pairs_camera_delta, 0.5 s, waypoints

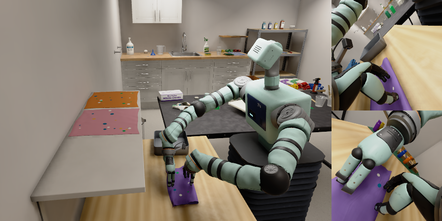R 24 323 1035, -1 93 38, 1 38 -92, 39, tips 13 14 104, 18 65 105, 4 66 106. L 109 320 1046, 0 92 40, 26 39 -89, 39, tips 12 -13 104, 18 -65 106, 3 -66 105. Base. Camera 1504, 0 -92 -38

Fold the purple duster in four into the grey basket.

R: position x=+2 y=+17 z=+7 rotation rx=-1.0 ry=+0.1 rz=-0.3 grip=+1 thumb thumb_x=+0 thumb_y=+0 thumb_z=+0 index index_x=+0 index_y=+0 index_z=+0 middle middle_x=+0 middle_y=+0 middle_z=+0 | L: position x=+0 y=+16 z=+7 rotation rx=+0.4 ry=-0.1 rz=+0.3 grip=+1 thumb thumb_x=+0 thumb_y=+0 thumb_z=+0 index index_x=+0 index_y=+0 index_z=+0 middle middle_x=+0 middle_y=+0 middle_z=+0
